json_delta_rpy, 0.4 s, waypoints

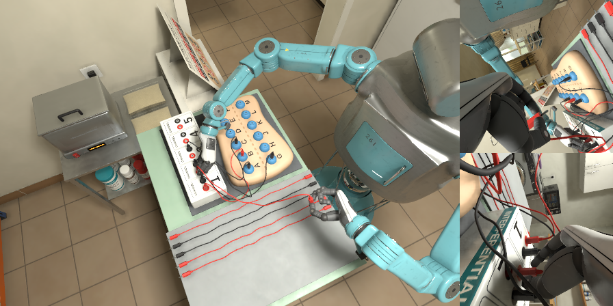R 656 -329 965, 62 -2 -78, 32 92 23, 9, tips 15 30 124, 15 65 125, 7 43 72. L 456 2 1105, 57 -71 -42, 79 61 3, 2, tips 18 -34 107, 19 -56 108, 7 -45 63. Base. Camera 757 87 1896, -22 -39 -89, -83 56 -3

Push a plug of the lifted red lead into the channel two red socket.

{"right": {"position": {"x": -0.4, "y": 0.1, "z": 1.4}, "grip": 0.20, "thumb": {"thumb_x": 2.3, "thumb_y": -9.4, "thumb_z": 1.1}, "index": {"index_x": -0.3, "index_y": 2.8, "index_z": 0.8}, "middle": {"middle_x": 0.0, "middle_y": 0.0, "middle_z": 2.2}}, "left": {"position": {"x": 0.0, "y": -0.1, "z": 0.0}, "grip": 0.01, "thumb": {"thumb_x": 0.8, "thumb_y": -11.6, "thumb_z": -6.1}, "index": {"index_x": 2.9, "index_y": 12.9, "index_z": -8.9}, "middle": {"middle_x": 0.0, "middle_y": 0.5, "middle_z": 0.3}}}
